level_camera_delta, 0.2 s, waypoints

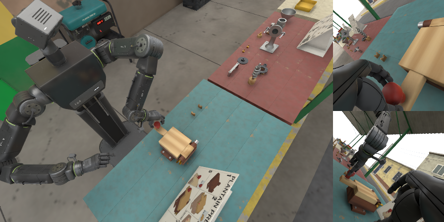R -335 749 232, 63 74 23, 70 -67 25, 37, tips 13 5 105, 13 73 106, 5 37 62, -8 34 56, -18 33 50. L -128 808 435, 0 100 0, -90 0 -43, 42, tips 13 -12 105, 20 -67 105, 5 -67 106, -8 -33 55, -18 -33 50. Base. Camera 923, -8 84 54, 100 9 0

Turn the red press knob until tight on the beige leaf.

R500500500500500500499t500501500i500500500m500500500r500500500l500500500 L500498499501454499501t500501500i500500500m500500500r500500499l500500500 B500500500
